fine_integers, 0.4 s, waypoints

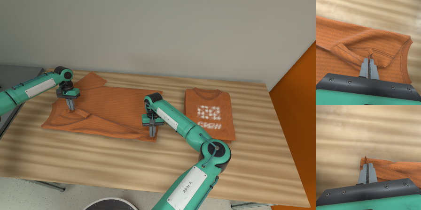R 562 -260 40, -44 0 -90, -21 97 10, 4. L 677 229 60, -44 0 -90, 1 100 0, 4. Base. Camera 183 -317 884, 56 4 -83, 9 -100 1
56214,-26023,3981,3178,-26653,-711,353,67701,22911,5974,-173,-26821,29,388,0,0,0

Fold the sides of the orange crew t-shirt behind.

55322,-26069,5540,2665,-26339,-655,500,65380,23083,9198,-74,-26439,41,0,1,13,-5
